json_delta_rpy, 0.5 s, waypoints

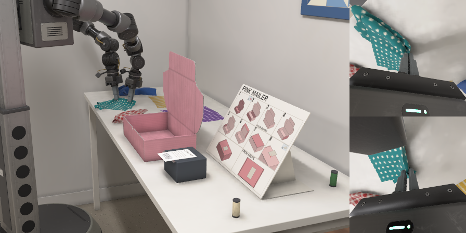R 543 0 816, -15 12 -98, 88 46 -8, 8. L 504 75 817, 2 -19 -98, 88 47 -7, 2. Base. Camera -785 -1880 1412, 63 72 -29, 75 -66 1

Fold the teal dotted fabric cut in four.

{"right": {"position": {"x": 16.1, "y": 7.4, "z": -9.5}, "rotation": {"roll": -0.3, "pitch": 0.0, "yaw": 0.2}, "grip": 0.06}, "left": {"position": {"x": 15.3, "y": 8.7, "z": -10.5}, "rotation": {"roll": -0.4, "pitch": 0.4, "yaw": 0.0}, "grip": 0.03}, "base": {"forward": -0.1, "left": 0.0, "turn_left": 0.0}}
